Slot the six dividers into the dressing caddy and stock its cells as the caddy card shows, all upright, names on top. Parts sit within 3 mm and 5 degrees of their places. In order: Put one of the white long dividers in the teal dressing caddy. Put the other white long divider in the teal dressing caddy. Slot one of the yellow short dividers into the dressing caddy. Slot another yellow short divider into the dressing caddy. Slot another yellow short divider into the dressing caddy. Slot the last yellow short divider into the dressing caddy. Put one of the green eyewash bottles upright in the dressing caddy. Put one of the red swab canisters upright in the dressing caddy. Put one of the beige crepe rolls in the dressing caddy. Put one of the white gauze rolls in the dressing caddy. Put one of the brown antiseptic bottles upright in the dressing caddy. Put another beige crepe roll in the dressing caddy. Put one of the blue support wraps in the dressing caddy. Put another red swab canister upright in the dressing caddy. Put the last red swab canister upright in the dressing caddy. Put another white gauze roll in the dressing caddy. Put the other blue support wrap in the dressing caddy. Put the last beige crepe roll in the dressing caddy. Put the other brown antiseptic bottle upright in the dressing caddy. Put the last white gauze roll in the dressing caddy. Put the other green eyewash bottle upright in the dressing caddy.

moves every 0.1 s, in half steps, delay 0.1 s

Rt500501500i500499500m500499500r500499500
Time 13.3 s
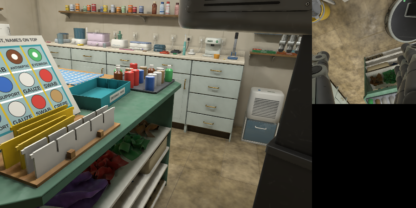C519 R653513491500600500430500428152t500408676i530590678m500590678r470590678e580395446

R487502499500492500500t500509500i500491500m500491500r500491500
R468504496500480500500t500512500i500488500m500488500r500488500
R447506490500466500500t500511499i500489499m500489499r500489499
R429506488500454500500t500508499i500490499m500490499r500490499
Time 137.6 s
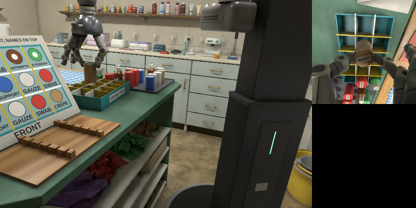C519 R436538472500600500403500525042t500465675i530596676m500531677r470595677e511405484

R500532500
R498550501
R498558501
R503560501
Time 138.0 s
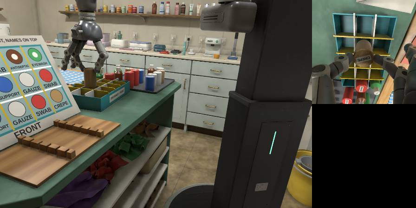C519 R436545472500600500403500526042t500465675i530596676m500531677r470595677e508409485

R500554500
R500542500
R501528502
R503514501
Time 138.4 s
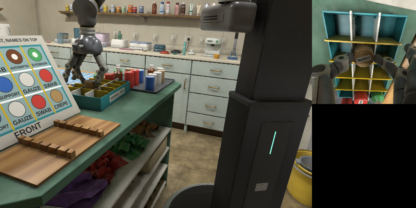C519 R436557472501600500403501525042t500465675i530596676m500531677r470595677e504417484

hold
hold
hold
Rt500512497m500482495
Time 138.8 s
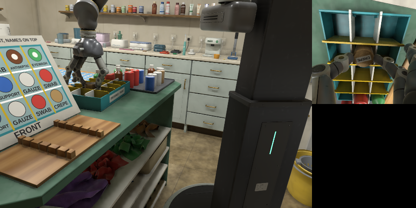C519 R436558472500600500403500525042t500465675i530596676m500530677r470595677e504418484

Rt500501500m500499500
Rt500498500m500501500
R500502500t500497500m500502500
Rt500497500m500503500
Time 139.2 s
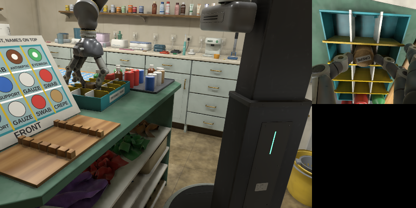C519 R436558472500600500403500525046t500463676i530596676m500532678r470595677e504418484

Rt500496500i500508496m500506501r500509496
Rt500496500i500517490m500508501r500517491
Rt500497500i500521487m500508501r500518489
Rt500499500i500519486m500503500r500514490
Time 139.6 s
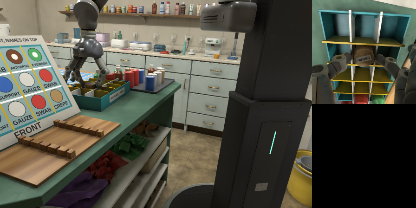C519 R436559472500600500403500525055t500459676i530606671m500538678r470606671e504418484

Ri500514490m500500499r500512491
R500488500i500509493m500499500r500512491
R500468500r500509493
R509452513
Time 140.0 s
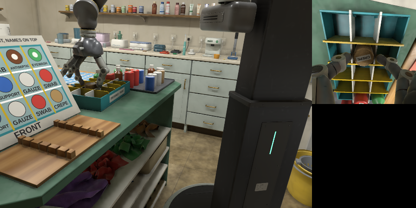C519 R436557472500600500403500525057t500459676i530624658m500539678r470622660e504417484

R524450535e529460528
R536456560r500503498
R549470578
R555482586r500502498
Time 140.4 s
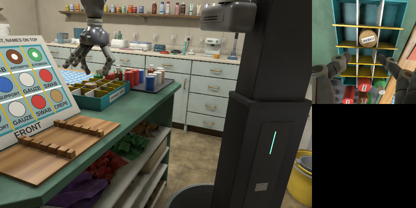C519 R442547482500600500403499525057t500459676i530624657m500539678r470623659e510408489

R557492589i500500499r500501499
R558496591
R559496593i500501499
R559498593
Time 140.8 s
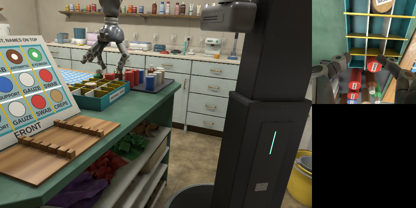C519 R455545502500600500403500525057t500459676i530623657m500539678r470625657e520402501

R558498591
R558498591
R558498591
R558496591
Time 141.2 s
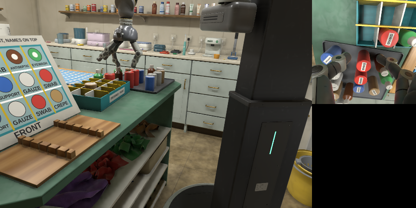C519 R467545520500600500403500525057t500459676i530625657m500539678r470625657e529399511

R558496591
R558498591
R558498591
R558498591
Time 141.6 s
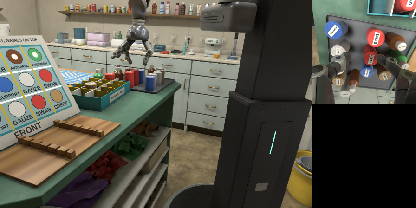C519 R481544543500600500403500525057t500459676i530625657m500539678r470625657e540398521

R558498591
R558498591
R557498589
R557498589
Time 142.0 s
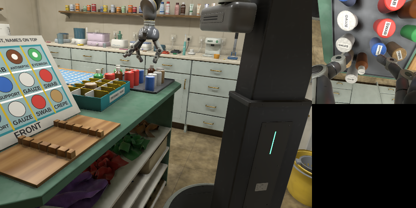C519 R495543563500600500403500525057t500459676i530625657m500539678r470625657e550400530

R557500589
R554502585
R548504574
R537506557
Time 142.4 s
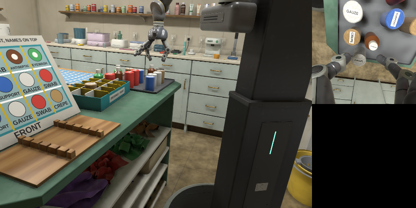C519 R507544583500600500403500525057t500459676i530625657m500539678r470625657e560404537

R527512542
R515512526
R508506512
hold
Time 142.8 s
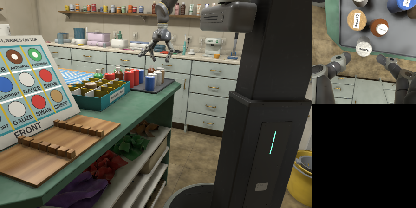C519 R512546591500600500403500525057t500459676i530625657m500539678r470625657e563408541

hold
R499514498
R497532499
R497544499
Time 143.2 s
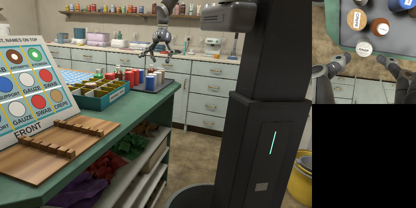C519 R512548591500600500403500525057t500459676i530625657m500539678r470625657e563409542

R500546500
R502540499
R500528500
R500514500
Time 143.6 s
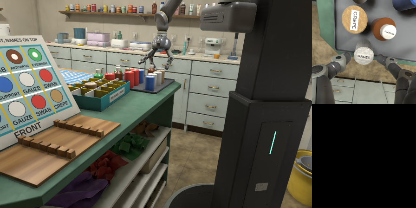C519 R512557591500600500403500526057t500459676i530625657m500539678r470625657e561415544

hold
hold
hold
Rt500508500m500492500
Rt500503500i500499501m500495499
